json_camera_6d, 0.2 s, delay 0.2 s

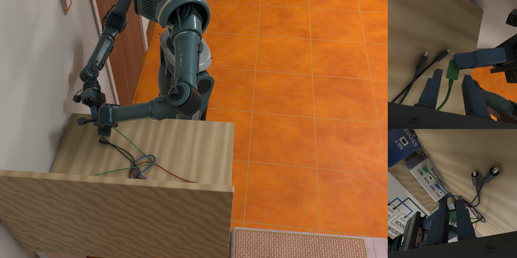R -372 -24 1674, 22 94 -26, 29 19 94, 12. L -345 -16 1650, -28 13 95, 11 -98 16, 31. Base. Camera 2162, -2 -64 -77
{"right": {"position": [-0.372, -0.024, 1.674], "rotation": [-0.931, 0.283, 0.233, 0.293, 0.194, 0.936], "gripper": 0.012}, "left": {"position": [-0.345, -0.016, 1.650], "rotation": [-0.955, -0.146, -0.257, 0.106, -0.981, 0.162], "gripper": 0.031}, "base": [0.000, 0.000, 0.000]}

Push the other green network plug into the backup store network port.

{"right": {"position": [-0.372, -0.024, 1.674], "rotation": [-0.931, 0.282, 0.232, 0.293, 0.194, 0.936], "gripper": 0.000}, "left": {"position": [-0.348, -0.014, 1.661], "rotation": [-0.955, -0.145, -0.257, 0.105, -0.981, 0.163], "gripper": 0.031}, "base": [0.000, 0.000, 0.000]}
